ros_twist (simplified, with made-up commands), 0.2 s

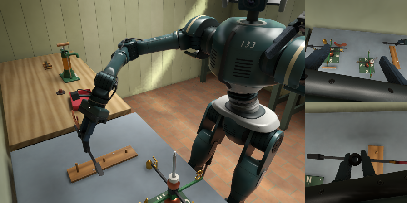R 629 -189 230, 54 9 -84, 17 -99 0, 22. L 363 316 603, 76 -16 -63, -23 -97 -4, 110. Base. Camera 830 498 761, -51 -70 -50, -81 59 0

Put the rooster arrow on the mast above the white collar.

right_twist: {linear: {x: -0.092, y: 0.208, z: 0.128}, angular: {x: 0.00, y: 0.00, z: 0.00}}
right_gripper: {position: 0.010}
left_twist: {linear: {x: 0.000, y: 0.000, z: 0.000}, angular: {x: 0.00, y: 0.00, z: 0.00}}
left_gripper: {position: 0.110}
cmd_vel: {linear: {x: 0.000, y: 0.000}, angular: {z: 0.00}}
